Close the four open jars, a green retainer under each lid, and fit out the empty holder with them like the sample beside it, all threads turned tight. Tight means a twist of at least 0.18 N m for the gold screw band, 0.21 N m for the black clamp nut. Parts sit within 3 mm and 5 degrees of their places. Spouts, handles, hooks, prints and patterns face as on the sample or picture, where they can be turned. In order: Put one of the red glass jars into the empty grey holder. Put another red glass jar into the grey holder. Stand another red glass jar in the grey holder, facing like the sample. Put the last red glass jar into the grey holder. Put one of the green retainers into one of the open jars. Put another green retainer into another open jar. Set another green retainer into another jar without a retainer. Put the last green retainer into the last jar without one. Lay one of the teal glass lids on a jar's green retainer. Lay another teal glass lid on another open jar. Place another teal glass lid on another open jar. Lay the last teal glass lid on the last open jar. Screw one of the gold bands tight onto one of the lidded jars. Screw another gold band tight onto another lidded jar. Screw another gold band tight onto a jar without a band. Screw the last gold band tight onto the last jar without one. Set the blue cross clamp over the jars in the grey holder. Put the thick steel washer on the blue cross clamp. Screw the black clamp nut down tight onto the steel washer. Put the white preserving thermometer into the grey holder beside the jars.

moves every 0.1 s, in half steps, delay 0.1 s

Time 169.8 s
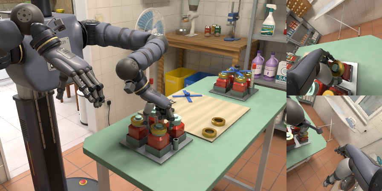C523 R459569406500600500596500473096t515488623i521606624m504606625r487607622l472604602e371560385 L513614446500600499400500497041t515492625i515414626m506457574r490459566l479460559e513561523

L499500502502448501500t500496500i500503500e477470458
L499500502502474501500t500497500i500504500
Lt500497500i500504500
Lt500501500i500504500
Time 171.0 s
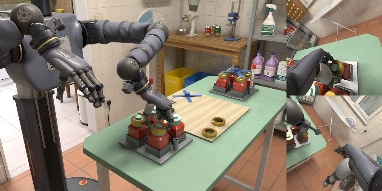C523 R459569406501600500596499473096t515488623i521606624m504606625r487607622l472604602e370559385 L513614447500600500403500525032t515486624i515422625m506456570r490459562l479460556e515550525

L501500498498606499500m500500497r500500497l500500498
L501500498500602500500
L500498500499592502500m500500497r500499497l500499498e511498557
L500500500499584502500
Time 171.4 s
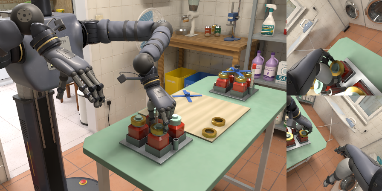C523 R459569406500600500596499473096t515488623i521606624m504606625r487607622l472604602e370559385 L513614446501600501448500585032t515486624i515422625m506456566r490460559l479460554e520550543

L500500500499578502500
L501498498498572501500m500499498r499499499l500499499
L501498498498568501500
L501498498500570500500e498546491
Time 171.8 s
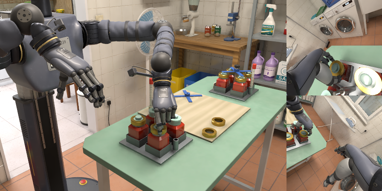C523 R459569406500600500596499473096t515488623i521606624m504606625r487607622l472604602e370560385 L513614446500600500502500600032t515487624i515422625m506456564r490458557l478459552e521551549

L501498498500576500500r500499499l500499499e493574479
L500498500500578500500e488570468
L499500502498570499500
L498500499498560499500
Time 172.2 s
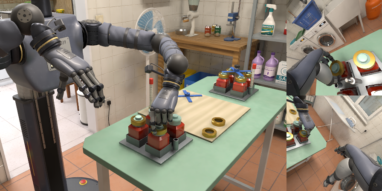C523 R459569406500600500596500473096t515488623i521606624m504606625r487607622l472604602e370560385 L513614446499600500554500584032t515486624i515422625m506455563r490457556l478458551e520564544

L498498499501556498500
L500498500501554498500
L500498500500554500500
L500498500500554500500
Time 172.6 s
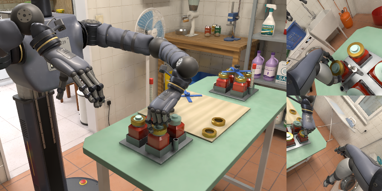C523 R459569406500600500596500473096t515488623i521606624m504606625r487607622l472604602e370560385 L512614446500600500584500555032t517486624i514422625m506455563r490457556l478458551e517567534

L499498502500552500500t497476496e480486440
L499498502501550498500
L499498502501534498500t492477496
L497498503500516500500t489477495
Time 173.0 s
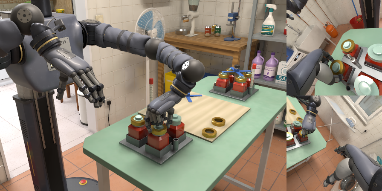C523 R459569406500600500596500473096t515488623i521606624m504606625r487607622l472604602e370560385 L513614446500600500598500521031t522485625i513422625m506455563r490457556l478458551e512565521

hold
hold
Lt495483497i504519497
L499498504t497493499i502507499
L499498504t500501500i500499500
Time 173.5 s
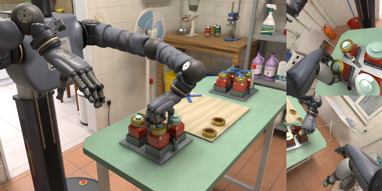C523 R459569406500600500596500473096t515488623i521606624m504606625r487607622l472604602e370560385 L513614446499600500598501519031t520485625i513422625m506455563r490457556l478458551e512565520

Lt500502500i500498500
Lt500503500i500497500
Lt500504500i500497500
Lt498505500i501495500m500501505r500502503l500500502
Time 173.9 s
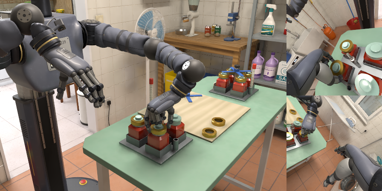C523 R459569406500600500596499473096t515488623i521606624m504606625r487607622l472604602e370560385 L512614446499600500598501518036t520488624i513419625m506455563r490457556l478458551e512564520

Lt496503500m500500506r500502506l501502505
Li501498500m500500506r500502506l501503506
L500496500t497500500i501500500m500500506r500500503l500501503
L500488500m500501505r500500502l500500502
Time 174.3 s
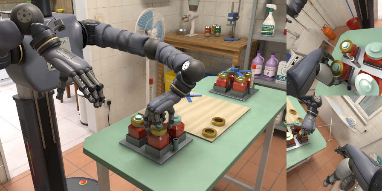C523 R459569406500600500596499473096t515488623i521606624m504606625r487607622l472604602e370560385 L512614446500600500598500518042t517492625i514414625m506456569r490460561l479460555e512564520

L500474500r500500502l500500502e503478503
L499460502m500500502e506472502
L505460505500494500500t499501500i500498500r500500502
L515472513500488500500t500501500r500500502l500500501
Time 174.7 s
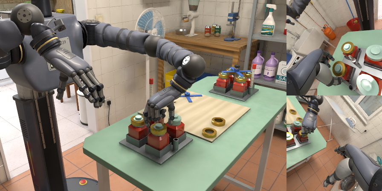C523 R459569406500600500596500473096t515488623i521606624m504606625r487607622l472604602e370560385 L512609446500600500598500518041t515492625i515415625m506457574r490460564l478460558e512561520

L535486524500476500500
L554496538500462500500
L567500550500450500500l501501501
L571500556500446500500
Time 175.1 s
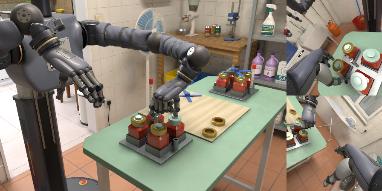C523 R459569406500600500596499473096t515488623i521606624m504606625r487607622l472604602e370560385 L519605451500600500594500535043t515493625i515413625m506456574r490460566l478460559e516560529

L573500556500444500500e522500585
L574502554500444500500e516494582
L574508554500444500500e511496578
L573520556500444500500
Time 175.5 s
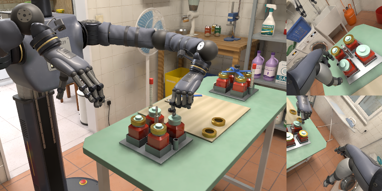C523 R459569406500600500596500473096t515488623i521606624m504606625r487607622l472604602e371560385 L537605465500600500567500574043t515493625i515413625m506456574r490460566l479461560e521560552

L573532556498444499500
L575542557498446499500
L576546555500446500500
L574548554500444500500
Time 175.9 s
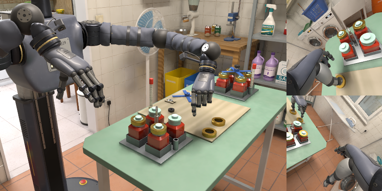C523 R459569406500600500596499473096t515488623i521606624m504606625r487607622l472604602e371560385 L552612475500600500535500594043t515493625i515413625m506456574r490460566l479461560e521563563

L574548554500444500500e491506545
L573548556501444498500
L568546553501448498500
L560540544501454498500
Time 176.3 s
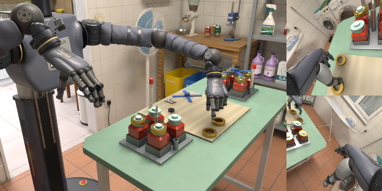C523 R459569406501600500596499473096t515488623i521606624m504606625r487607622l472604602e370560385 L568622487500600500493500600043t515493625i515413625m506456574r490460566l479461560e520565572

L545530532500466500500
L526516520500480500500
L510506509
L503502503501498498500
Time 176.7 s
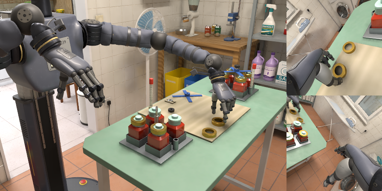C523 R459569406500600500596500473096t515488623i521606624m504606625r487607622l472604602e370560385 L578629495499600500468500595043t515493625i515413625m506456574r490460566l479461560e519567575

hold
hold
hold
L498506501
L497514503
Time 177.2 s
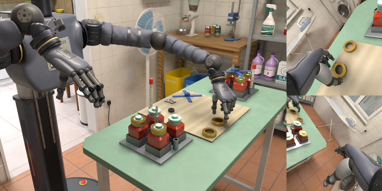C523 R459569406500600500596499473096t515488623i521606624m504606625r487607622l472604602e370560385 L579629495500600500467500594043t515493625i515413625m506456574r490460566l479461560e519567575

L498520501
L500520500
L500518500
L498514499t499497500i500505500
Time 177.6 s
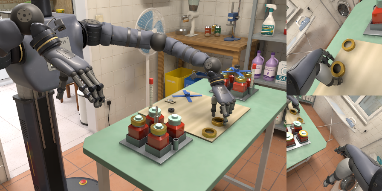C523 R459569406500600500596499473096t515488623i521606624m504606625r487607622l472604602e370560385 L578633495500600500467500594043t515493625i515413625m506456574r490460566l479461560e519569575

L498508499t499496500i500506500
Lt500496500
L500500500t500497500i500505500
Lt500497500i500505500
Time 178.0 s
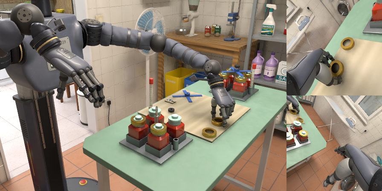C523 R459569406500600500596499473096t515488623i521606624m504606625r487607622l472604602e370560385 L578635495500600500467500594036t515489625i515419625m506456574r490460566l479461560e519570575

Lt500497500i500505500
Lt501496500i501504500
Lt501488499i501512499m500500497r500500498l500500498
Lt501479497i502520497r500500497
Lt501478497i502521496m500500497l501500497
L500498500t501476496i502523495m500500497r500500497
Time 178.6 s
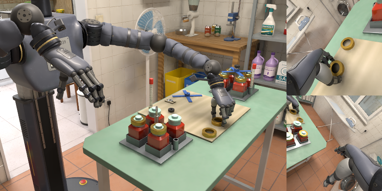C523 R459569406500600500596499473096t515488623i521606624m504606625r487607622l472604602e370560385 L578635495500600500467500594033t515487624i515422625m506456572r490460564l479461558e519570574

L500492500m500500497r500500497l501499497
L500480500m500500497e503484503
L496468499500498500500m500500497r500500497l500500498
L484458498500492500500m500500497l500500498
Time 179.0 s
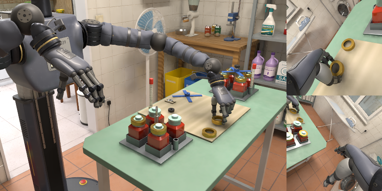C523 R459569406500600500596500473096t515488623i521606624m504606625r487607622l472604602e370560385 L578632495500600500467500594032t515487624i514422625m506456568r490460561l479460555e519568575

L468452495500486500500m500500497r500499497l500500498
L445450489500474500500
L424452483500462500500i504522496m500499498l500499498
L408454478499456502500
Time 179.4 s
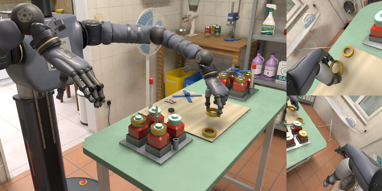C523 R459569406500600500596500473096t515488623i521606624m504606625r487607622l472604602e371560385 L569622494501600500453500588033t515487624i514422625m506456565r490459558l479460553e518561581

L403456476499454502500m500499498r499499499
L403456475501454502500
L403456475499452502500t501477496i502523495r500499499l500499499
L401456474500450500500e512482464
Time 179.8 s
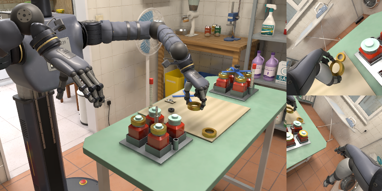C523 R459569406500600500596500473096t515488623i521606624m504606625r487607622l472604602e371560385 L546611488500600500423500564033t515487624i515422625m506455562r490458557l478459551e518555584

L399462475500450500500e515478446
L397472475501450502500r499499499
L397484475501450502500
L405496477502454501500
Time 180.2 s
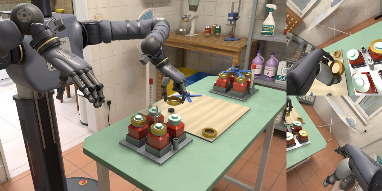C523 R459569406500600500596500473096t515488623i521606624m504606625r487607622l472604602e371560385 L527605484500600499407501536033t514487624i515422625m506455562r490458556l478458551e520552575

L418504481502460501500
L444510486501474502500
L471514492501486502500
L488512499
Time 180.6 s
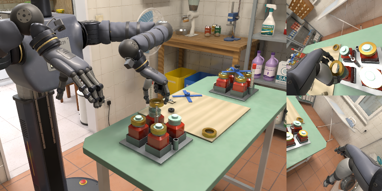C523 R459569406500600500596499473096t515488623i521606624m504606625r487607622l472604602e371560385 L511606480501600500401501511033t514487624i515422625m506455562r489457556l478458550e522554555

hold
hold
hold
L500506500
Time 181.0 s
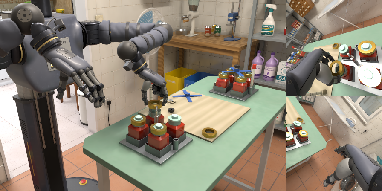C523 R459569406500600500596499473096t515488623i521606624m504606625r487607622l472604602e371560385 L511607480500600500401500510033t514487624i515422625m506455562r489457556l478458550e522554555

L499512502
L499516502
L499518502
L500518500e500504500
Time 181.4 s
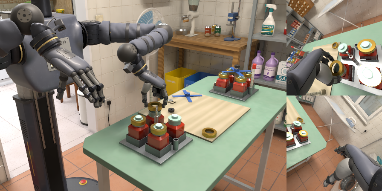C523 R459569406500600500596499473096t515488623i521606624m504606625r487607622l472604602e371560385 L511610480500600500401500510033t514487624i515422625m506455562r489457556l478458550e522555555

L500516500e500502500
L500512500e500504500
L500510500e500506500
L500504500e500502500
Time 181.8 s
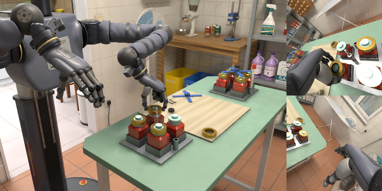C523 R459569406500600500596499473096t515488623i521606624m504606625r487607622l472604602e370559385 L511613480500600500401500510033t514487624i515422625m506455562r489457556l478458550e522557555

Re506506500 L500502500e499498502
hold
hold
hold
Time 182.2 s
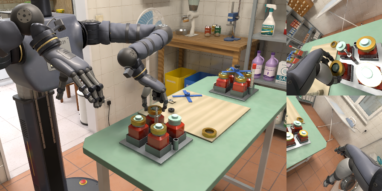C523 R459569406500600500596500473096t515488623i521606624m504606625r487607622l472604602e371560385 L511613480500600500401500510033t514487624i515422625m506455562r489457556l478458550e522556555

hold
L500502500500520500500t503477496
L500502500500546500500
L500502500500572500500
L500502500500592500500e493488590
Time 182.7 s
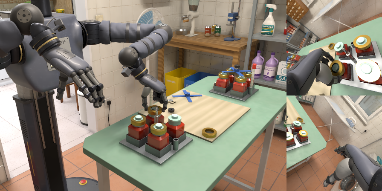C523 R459569406500600500596499473096t515488623i521606624m504606625r487607622l472604602e371560385 L511613480500600500403500526033t515487624i514422625m506455562r489457556l478458550e522556559

L501502498500600500500
L501502498499600502500
Re500498500 L501502498499592502500t500477496e487480559
L500502500500582500500
